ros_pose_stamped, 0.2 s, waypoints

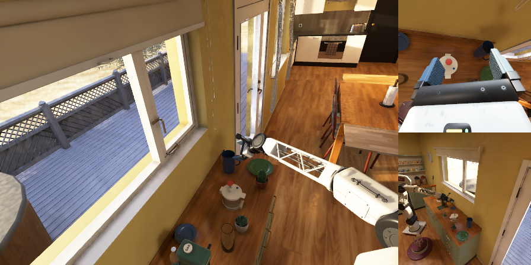R 790 131 1356, 70 43 -58, 70 -57 43, 94. Camera -95 564 2142, 81 -20 -55, -30 -95 -10
pose: {position: {x: 0.7895, y: 0.1306, z: 1.3560}, orientation: {x: 0.758, y: 0.463, z: 0.460, w: 0.000}}
gripper: {position: 0.0938}

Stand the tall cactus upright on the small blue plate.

pose: {position: {x: 0.7813, y: 0.0646, z: 1.2755}, orientation: {x: 0.807, y: 0.371, z: 0.459, w: -0.006}}
